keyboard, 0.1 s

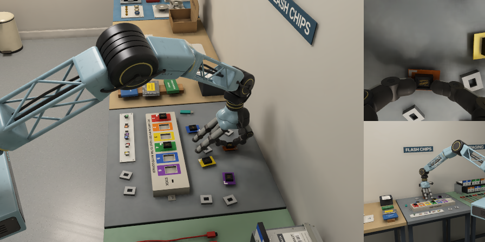R 188 876 962, -1 100 0, -99 0 -15, 22, tips 0 -25 158, 30 125 157, 0 21 160, -30 125 157. Camera 899, 1 62 78, 100 -1 0

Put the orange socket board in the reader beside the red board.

> r1 x15 index 0 -2 2 ring 0 -2 1
